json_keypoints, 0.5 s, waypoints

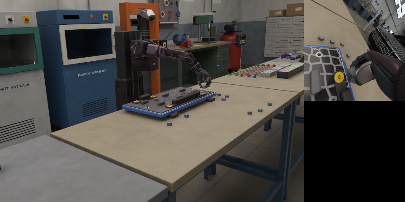R 568 -263 98, 0 0 -100, 90 43 0, 18, tips 13 23 105, 20 54 105, 5 53 105, -8 34 52, -18 33 47. Base. Camera 1048 -1898 468, -44 86 -26, 89 45 -3
{"arm": {"points": [567.4, -262.6, 218.1, 550.8, -271.1, 98.1, 585.1, -254.6, 98.2], "thumb": [12.7, 22.8, 104.6], "index": [20.0, 53.6, 105.5], "middle": [4.9, 53.4, 105.1], "ring": [-8.3, 33.6, 52.2], "little": [-17.9, 32.9, 46.9]}, "base": [0.0, 0.0, 0.000]}

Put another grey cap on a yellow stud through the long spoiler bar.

{"arm": {"points": [551.1, -258.9, 212.5, 540.8, -263.6, 92.5, 561.6, -253.7, 92.5], "thumb": [12.6, 29.1, 102.9], "index": [20.0, 49.5, 105.5], "middle": [4.9, 50.6, 105.0], "ring": [-8.3, 33.8, 52.8], "little": [-17.7, 32.9, 46.8]}, "base": [0.3, 0.0, 0.001]}
